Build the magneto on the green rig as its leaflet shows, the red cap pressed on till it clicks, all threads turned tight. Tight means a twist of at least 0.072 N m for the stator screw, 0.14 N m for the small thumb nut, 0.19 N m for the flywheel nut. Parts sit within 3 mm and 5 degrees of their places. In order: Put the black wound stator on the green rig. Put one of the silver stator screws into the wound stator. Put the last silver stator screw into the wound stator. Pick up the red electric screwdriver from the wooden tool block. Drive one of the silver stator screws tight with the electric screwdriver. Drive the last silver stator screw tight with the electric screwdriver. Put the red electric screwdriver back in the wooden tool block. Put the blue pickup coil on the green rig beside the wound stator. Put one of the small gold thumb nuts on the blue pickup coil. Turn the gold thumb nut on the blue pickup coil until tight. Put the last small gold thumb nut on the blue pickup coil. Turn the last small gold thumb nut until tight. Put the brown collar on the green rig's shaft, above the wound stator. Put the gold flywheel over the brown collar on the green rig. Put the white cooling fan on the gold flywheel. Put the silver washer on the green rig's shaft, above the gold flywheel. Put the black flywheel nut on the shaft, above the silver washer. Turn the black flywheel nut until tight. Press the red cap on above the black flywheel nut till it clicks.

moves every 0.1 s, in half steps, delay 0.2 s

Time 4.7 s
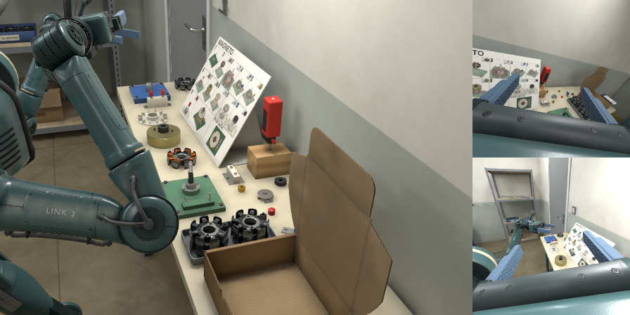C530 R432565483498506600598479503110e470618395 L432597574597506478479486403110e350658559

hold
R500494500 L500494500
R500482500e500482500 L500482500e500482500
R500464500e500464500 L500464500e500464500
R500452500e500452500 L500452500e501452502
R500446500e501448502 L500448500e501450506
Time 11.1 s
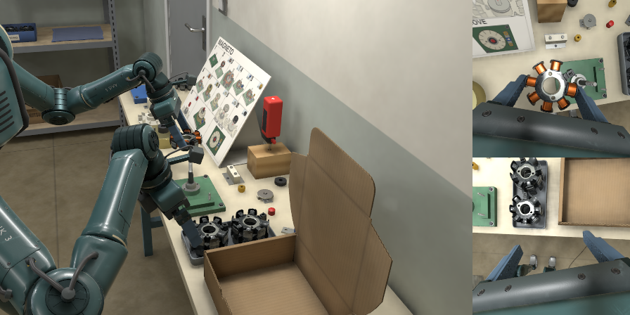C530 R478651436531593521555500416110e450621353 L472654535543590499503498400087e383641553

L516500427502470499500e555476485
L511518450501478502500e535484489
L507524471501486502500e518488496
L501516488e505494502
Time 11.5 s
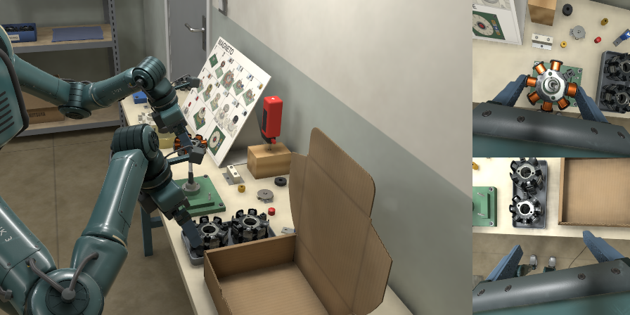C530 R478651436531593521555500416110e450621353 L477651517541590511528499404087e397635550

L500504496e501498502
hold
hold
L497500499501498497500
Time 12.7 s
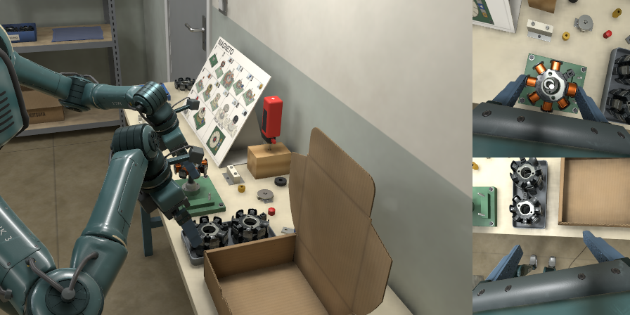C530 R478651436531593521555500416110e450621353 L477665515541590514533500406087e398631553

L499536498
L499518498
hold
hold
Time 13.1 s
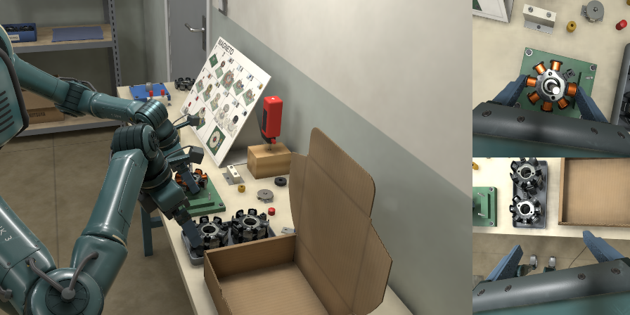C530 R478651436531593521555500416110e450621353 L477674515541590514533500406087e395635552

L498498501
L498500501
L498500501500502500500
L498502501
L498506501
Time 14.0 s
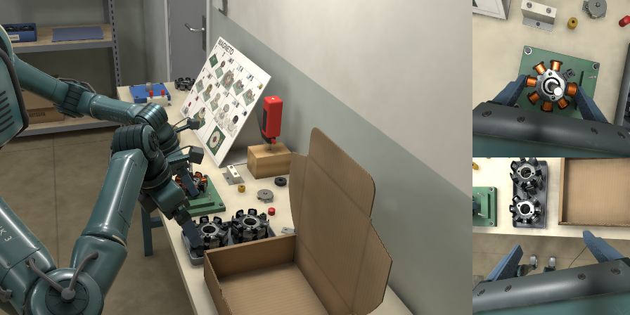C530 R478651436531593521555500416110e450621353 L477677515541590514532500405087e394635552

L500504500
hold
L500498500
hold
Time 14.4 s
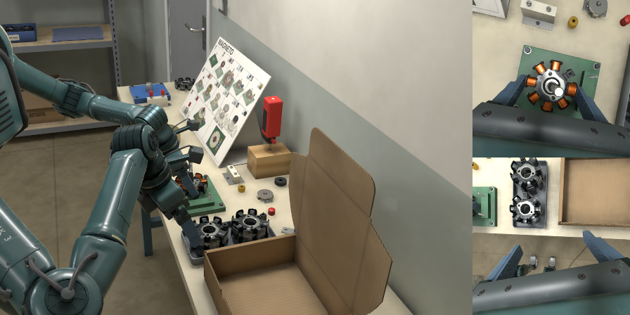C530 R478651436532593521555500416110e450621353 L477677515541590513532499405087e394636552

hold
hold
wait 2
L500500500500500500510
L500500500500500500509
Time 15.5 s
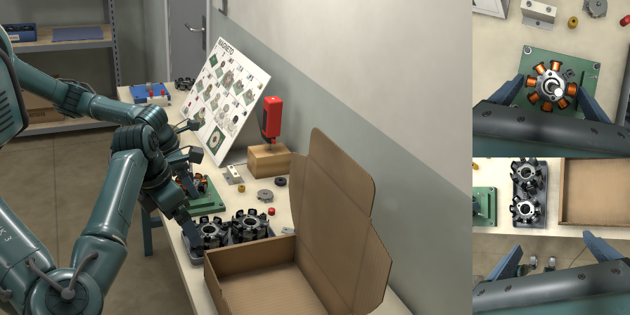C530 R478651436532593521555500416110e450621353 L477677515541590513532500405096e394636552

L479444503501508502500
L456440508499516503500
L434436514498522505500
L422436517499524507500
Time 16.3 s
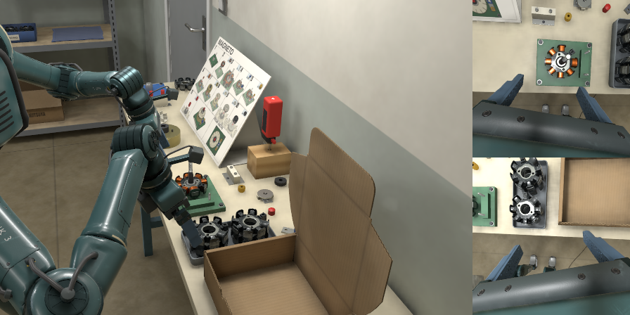C530 R478651436531593521555500416110e450621353 L459656518539592506514500401096e385627564

L478486505499506503500
hold
hold
hold
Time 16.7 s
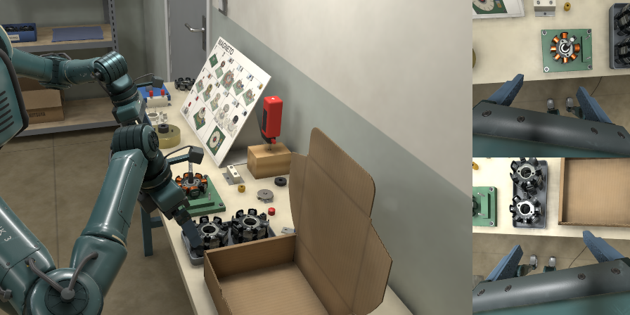C530 R478651436531593521555500416110e450621353 L451651520537593502506500400096e379623569

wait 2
B503497500
B507492500
B513485501
B517480501
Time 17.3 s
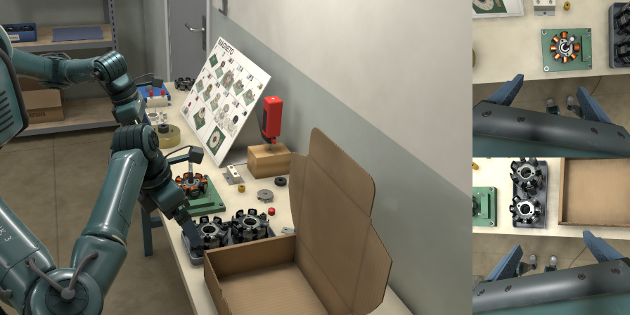C530 R478651436532593521555500416110e450621353 L451651520537593502506500400096e380623569

B522475501
B525471501
B528467501
B530465501
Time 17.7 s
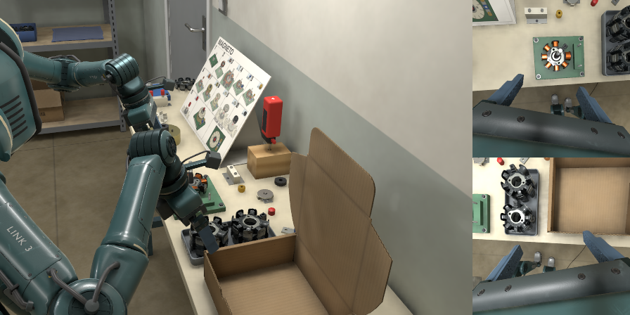C530 R487651431532593521555500416110e460621348 L460651515537593502506500400096e388623563

B531464501
B532465502
B531466502
B529467501
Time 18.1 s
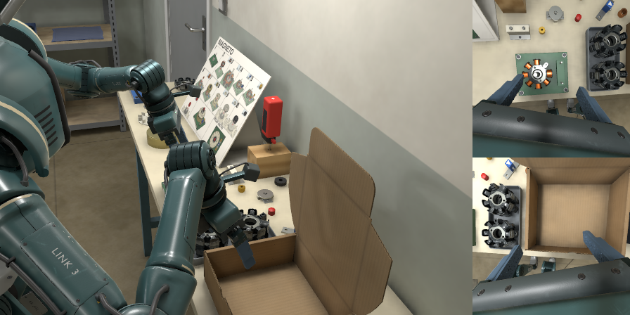C530 R504651421531593521555500417110e477621338 L476651505537593502506500400096e405623553

B526469501
B523473501
B519478501
B514484501
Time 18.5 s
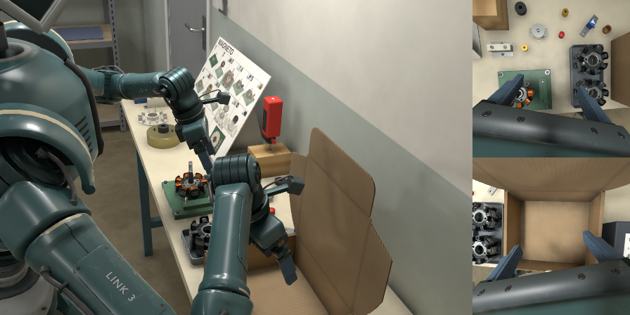C530 R521651412531593521556500417110e494621329 L493651496537593503507500400096e421623544

B509490500
B504495500
hold
hold
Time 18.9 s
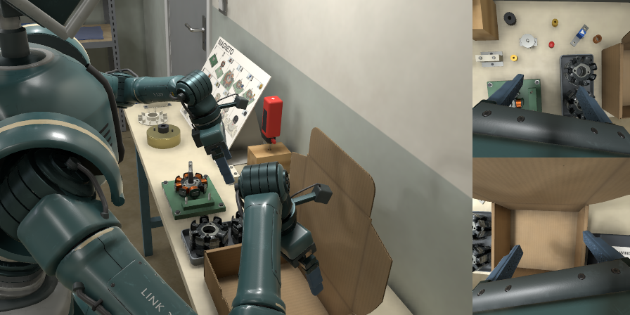C530 R530651407531593521556500417110e502621324 L501651491537593503507500400096e429623539

hold
hold
hold
L500506511499488503500
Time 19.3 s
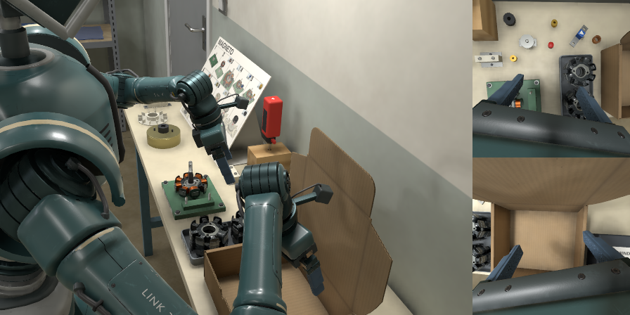C530 R530651407531593521556500417110e503621324 L501651491537593503507500400096e429623539

L501512523500474504500
L502518534499464507500
L502522540498456510460
L504526549496448511460
L503528551496444511460
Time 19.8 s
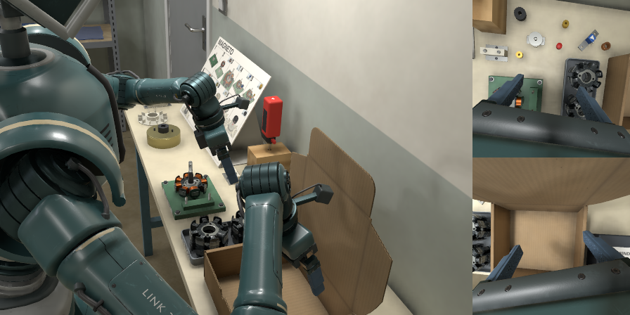C530 R530651407531593521556500417110e503621324 L502653495533594508523500403096e429623538

L504530553493442510460
L503530551493440510460
L505530550491440508460
L505530550491440508460
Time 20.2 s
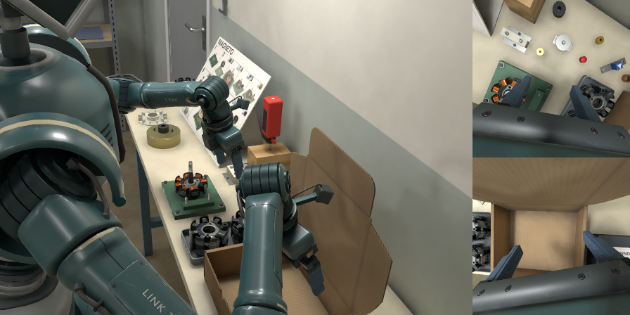C530 R530651407531593521556500417110e503621324 L502659506521597515560499420067e430625537

L504528549490440507468
L505526546491440504500
L507524545491440504500
L507524545489440505500
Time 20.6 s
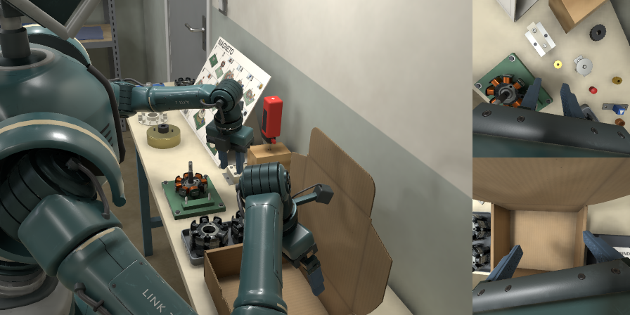C530 R530651407531593521556500417110e503621324 L503665516508599514589499454031e430628535

L505522541490442502500
L505520537491446500500
L505516533491454500500
L506512528491462500500
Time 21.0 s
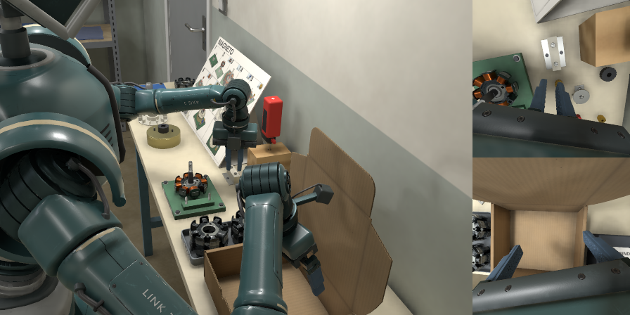C530 R530651407531593521556500417110e503621324 L505670526500600507600500498017e431630534

L505510522496470500500
L505508515497476499500
hold
hold
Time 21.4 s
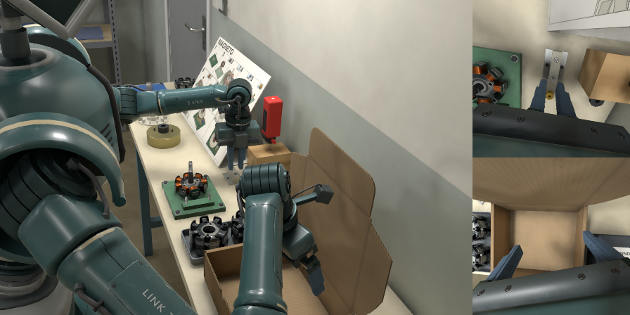C530 R530651407531593521556500417110e503621324 L506674532499600501596500527017e432630533

L500500500500500500500
L500500500
L500502500
L500512500
L498524501
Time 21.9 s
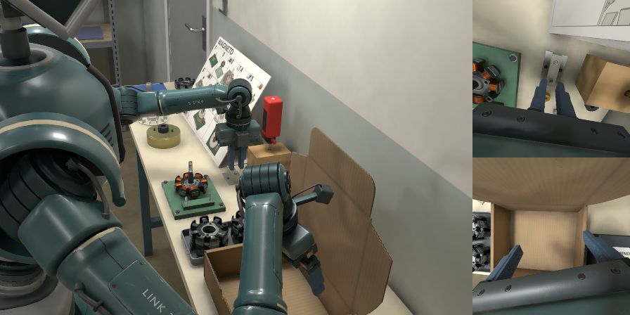C530 R530651407531593521556500417110e503621324 L506674533500600500594500533017e432631533

L498526501
L500522500
L500512500
hold
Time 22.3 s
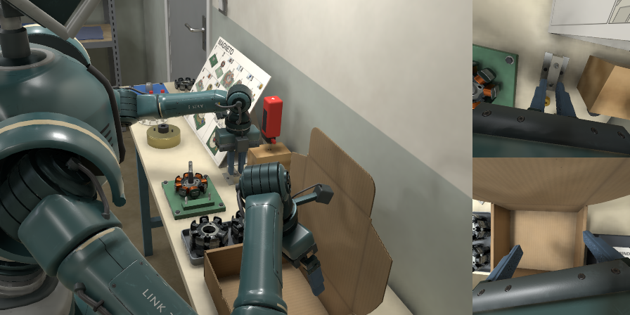C530 R530651407531593521556500417110e503621324 L506678533500600500595500533017e431632532

L498504501500500500483
hold
hold
hold
hold
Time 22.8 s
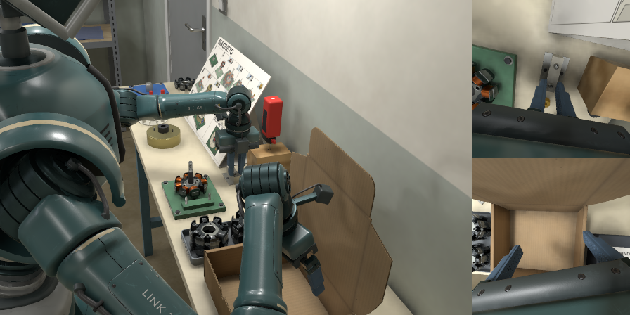C530 R530651407531593521556500417110e503621324 L506679533500600500595500533017e431632532

hold
hold
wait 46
L500500500500500500500
hold
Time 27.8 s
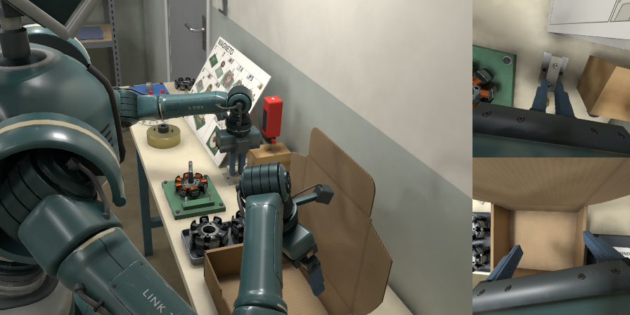C530 R530651407531593521556500417110e503621324 L506679533500600500595500533014e431632532

hold
hold
L500500500
hold
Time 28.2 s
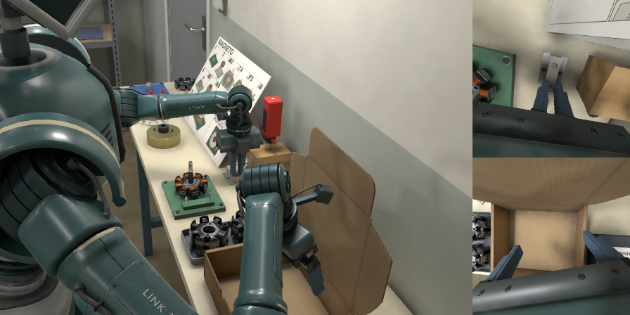C530 R530651407531593521556500417110e503621324 L507679533500600500595500533012e432632532

hold
hold
L500500500500500500510
L500500500500500500506
hold
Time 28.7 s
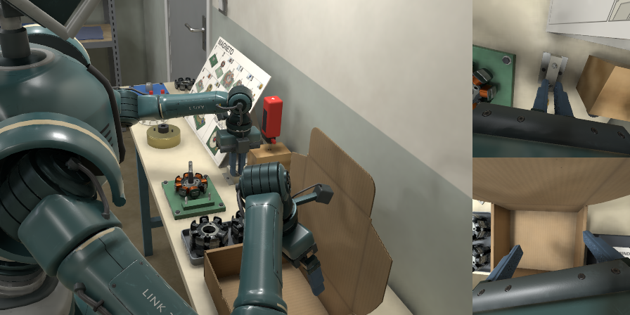C530 R530651407531593521556500417110e503621324 L507679533500600500595500533012e432632532

hold
hold
L497498499
L496496500
L496496500
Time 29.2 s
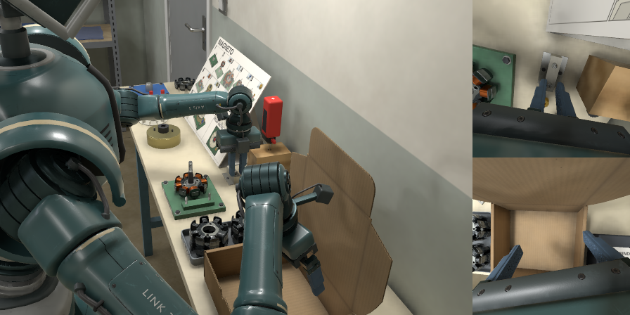C530 R530651407531593521556500417110e503621324 L507679533500600500595500533018e432632532

hold
hold
L500500500500500500495
hold
hold
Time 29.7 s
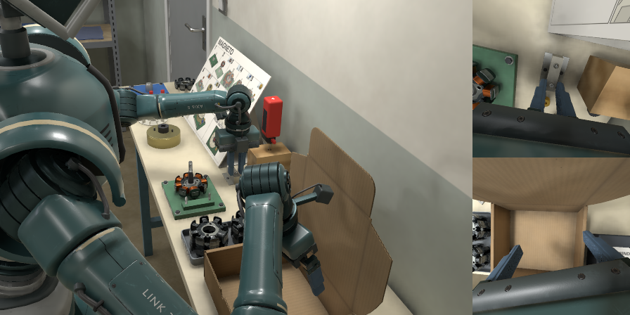C530 R530651407531593521556500417110e503621324 L506678533500600500595500533018e431632532

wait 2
L500502500
L500504500
L500506500
L500506500
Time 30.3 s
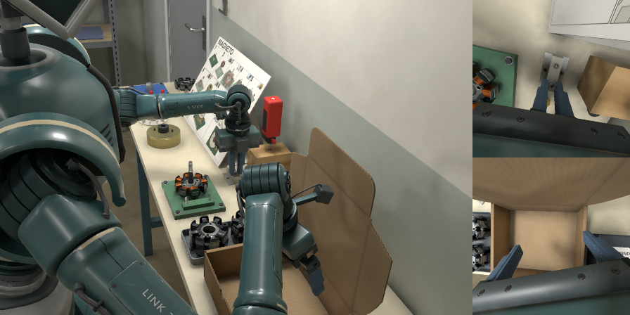C530 R530651407531593521556500417110e503621324 L506678533500600500595500533013e431632532

hold
hold
L500504500500500500487
hold
hold
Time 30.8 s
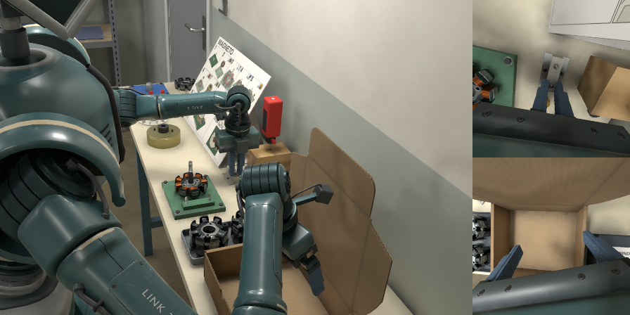C530 R530651407531593521556500417110e503621324 L506679533500600500595500533012e431632532

hold
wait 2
L498490501
L500476500
L503460501
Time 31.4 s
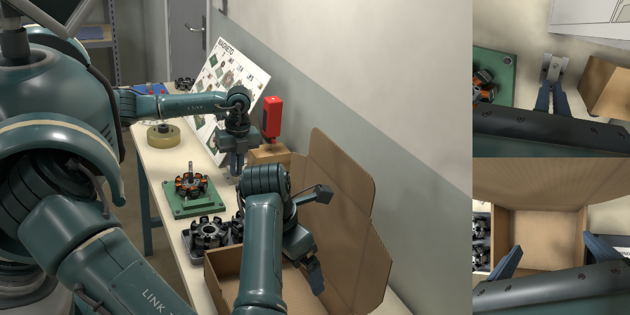C530 R530651407531593521556500417110e503621324 L506679533500600500595500533008e431632532

L497456499
L485456496
L470460491e472482521
L454472485e456478528
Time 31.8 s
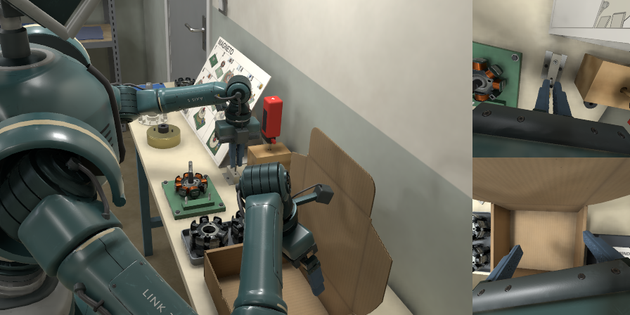C530 R530651407531593521556500417110e503621324 L506671533500600500595500533008e431630533

L448486481
L466496487
hold
L500500500
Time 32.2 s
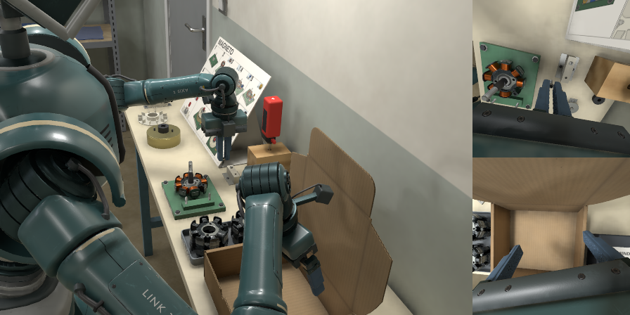C530 R530651407531593521556500417110e503621324 L496666530501600500595499532008e424626538

hold
L497498499499502498500
L483492496499514498500
L465486494500526500500
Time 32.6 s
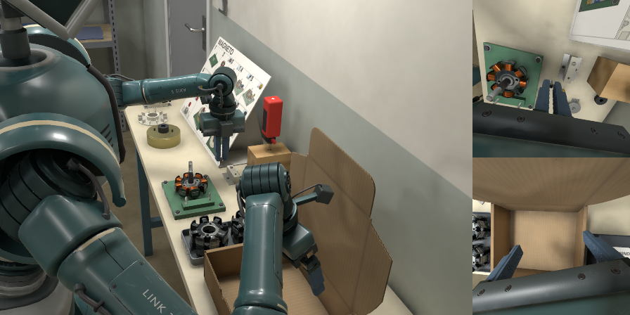C530 R530651407531593521556500417110e503621324 L496665530500600500595500532008e422626538

L448476490501538502500
L433472488499548503500
L422468482498556501500
L418468477498562501500
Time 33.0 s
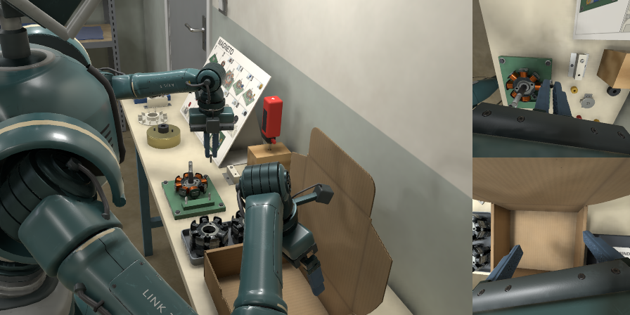C530 R530651407531593521556500417110e503621324 L487662528501600500599499511008e416623541

L423476468499564503500
L433490462499564503500
L457508456499564503500
L481524452498560501500
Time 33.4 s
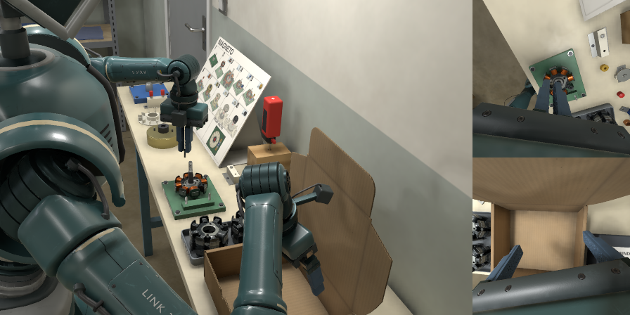C530 R530651407531593521556500417110e503621324 L470656522500600500594500465008e401612546

L508534457499552498500
L522538466499544498500
L526536480499532498500
L524532490499520498500
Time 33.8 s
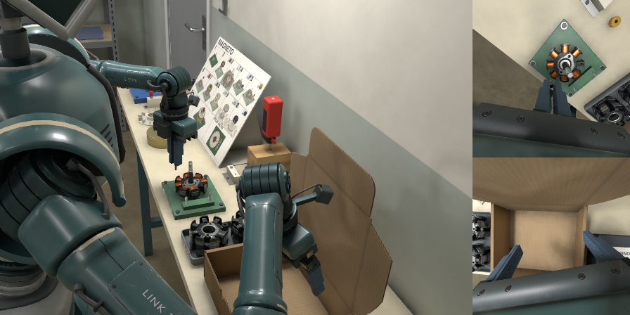C530 R530651407531593521556500417110e503621324 L468661513500600500571500430008e400612546

L514520496
hold
L500502500500500500500
hold
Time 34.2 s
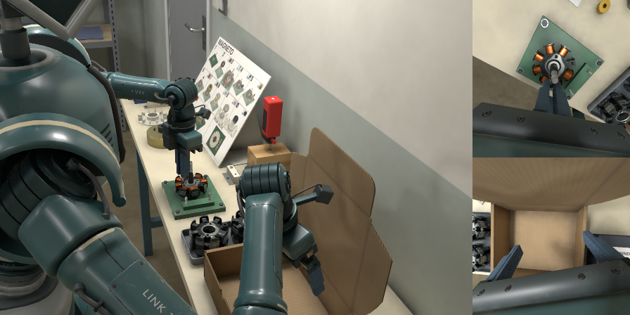C530 R530651407531593521556500417110e503621324 L472667511500600500562500421008e404618544

hold
L503500503501500497500
L505502507
L502504505502500499500
L501508502
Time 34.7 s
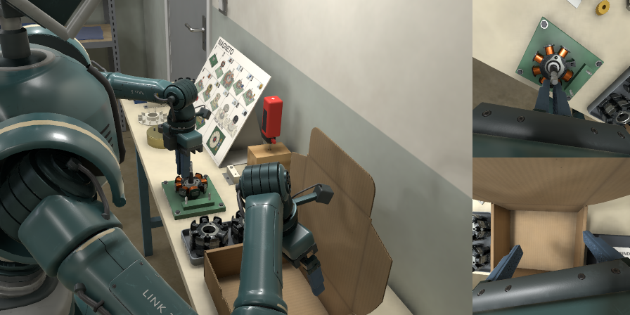C530 R530651407531593521556500417110e503621324 L472667511501600500561499421008e404618544

L500510500
L500510500
L500512500
L500512500
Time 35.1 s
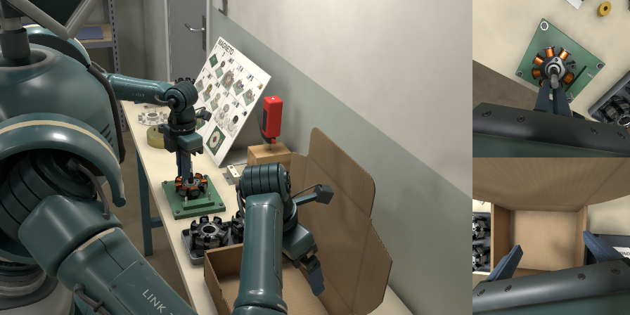C530 R530651407531593521556500417110e503621324 L472669512501600501562500421008e404619543

L500512500
L500510500
L500512500
L500512500
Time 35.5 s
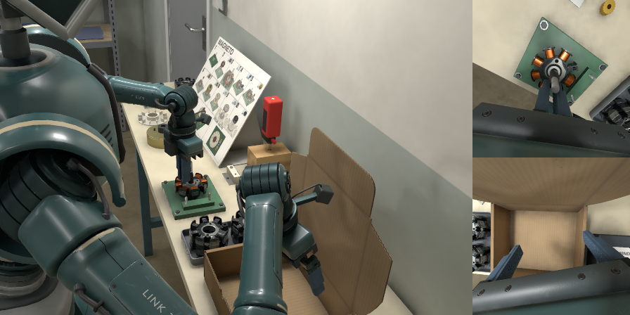C530 R530651407531593521556500417110e503621324 L472671512501600501562500421008e404620543

L500510500
L502506499
L500506500
L500506500
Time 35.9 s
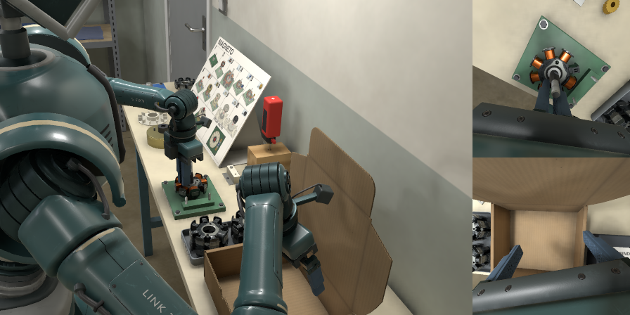C530 R530651407531593521556500417110e503621324 L472674512501600501562500421008e403620543

L500506500
L500508500
L500500500
hold
hold
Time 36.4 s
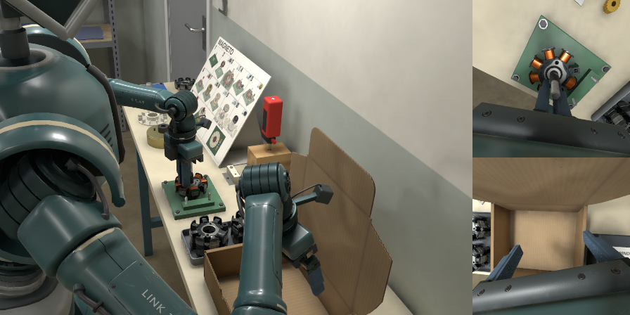C530 R530651407531593521556500417110e503621324 L473674512501600501562500421008e403621543

hold
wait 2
L500500500500500500510
L500500500500500500508
hold
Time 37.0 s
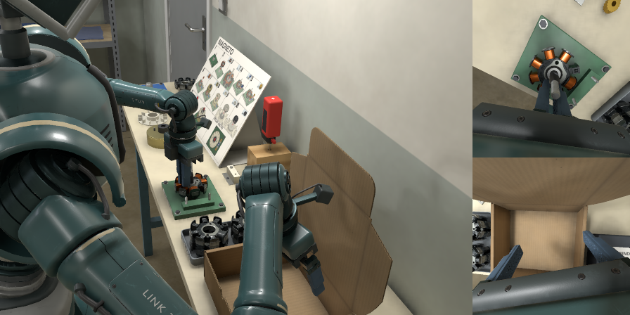C530 R530651407531593521556500417110e503621324 L473674512501600501562500421008e403621543

hold
hold
L500488500500496500500
L499468498500492500500
L496448491497482499500
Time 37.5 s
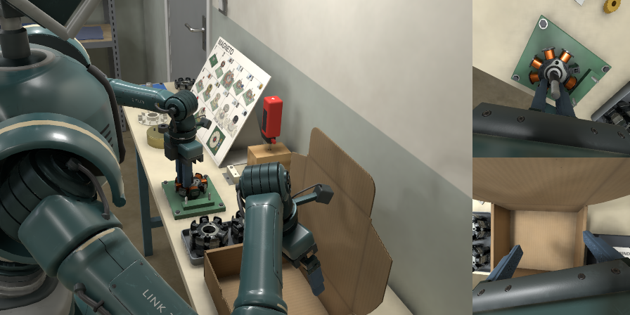C530 R530651407531593521556500417110e503621324 L472674512501600501562500421016e403621543

L490434482496468500497
L496428491496456500500
L510426507497448499500
L532450538498442501500e522478510
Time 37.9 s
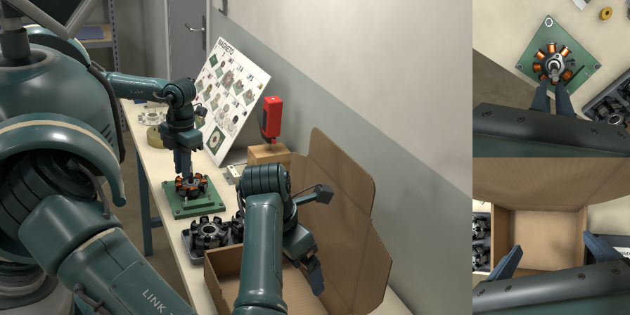C530 R530651407531593521556500417110e503621324 L471664510502600499572498431015e404618544

L555482570498442501500
L571514587500444500500
L575540587503446501500
L574556579503446503500
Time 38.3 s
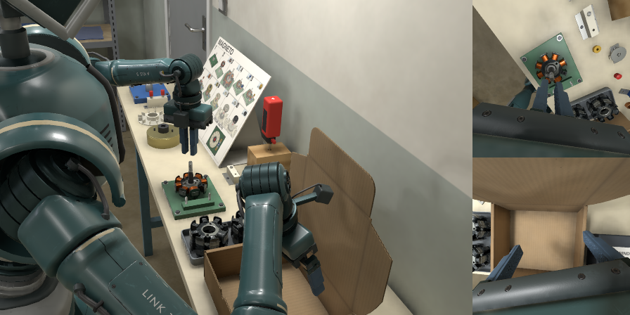C530 R530651407531593521556500417110e503621324 L478653517503600498594497465013e408615545

L568564566502448504500
L559564551501452502500
L549556537503458501500
L540546531503468501500
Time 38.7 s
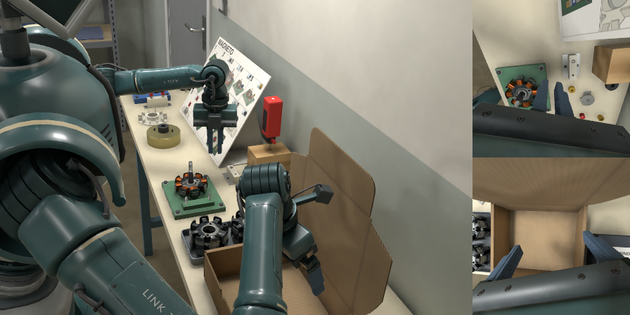C530 R530651407531593521556500417110e503621324 L493663534501600499600499505013e419621542

L531534526500476500500
L518522516500486500500
hold
L501502502502500499500
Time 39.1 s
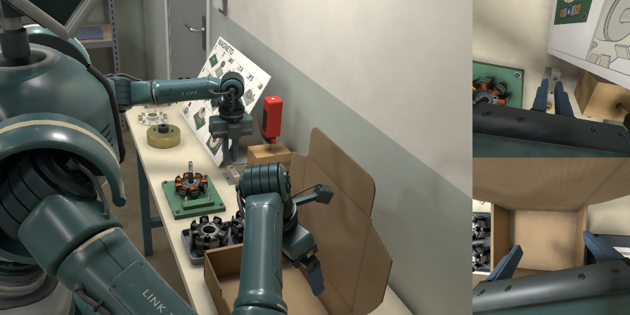C530 R530651407531593521556500417110e503621324 L502673541500600499595500530013e427625538

L500500500
hold
L500508500
L500520500
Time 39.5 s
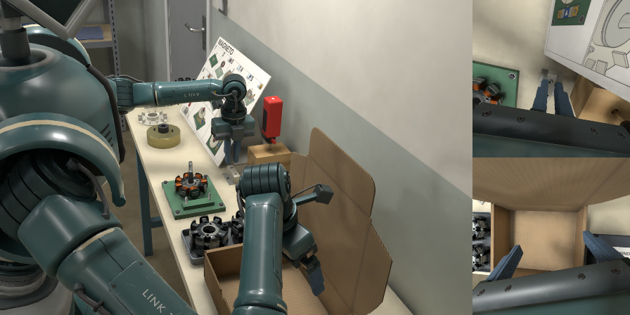C530 R530651407531593521556500417110e503621324 L503674542500600500595500533013e428626537

L500524500
L500520500
L500512500
L500506500
